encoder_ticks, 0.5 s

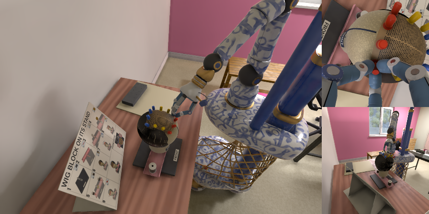R joints -47 -2 14 134 24 9 19, 260 400 274, 26 59 -76, 87 20 45, 4, tips 0 -10 144, 9 5 145, -9 5 145. Torso joints 518. Base. Camera 48 861 823, 37 -60 -71, -84 -54 2
1511,2022,2212,3577,2316,2146,2263,4,0,-10,144,9,5,145,-9,5,145,518,0,0,2048

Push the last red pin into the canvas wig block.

1382,1996,2083,3623,2559,2104,2017,27,0,14,128,-22,-13,118,22,-13,117,518,0,0,2048
